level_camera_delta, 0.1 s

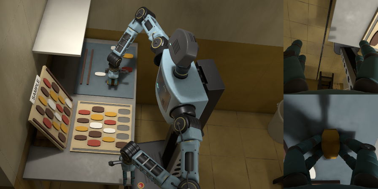R -8 1604 1247, 0 100 0, -3 0 -100, 33, tips 18 -25 131, 19 24 131, -19 25 131, -19 -25 131. L 88 1457 588, 0 100 0, -20 0 98, 112, tips 19 66 131, 19 -66 131, -19 -66 131, -19 66 131. Base. Camera 1628, 9 81 58, 99 -11 0

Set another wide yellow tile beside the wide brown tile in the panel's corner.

R500490500500500500485t500505499i500491498m500491498r500510497 L500500500 B500500500
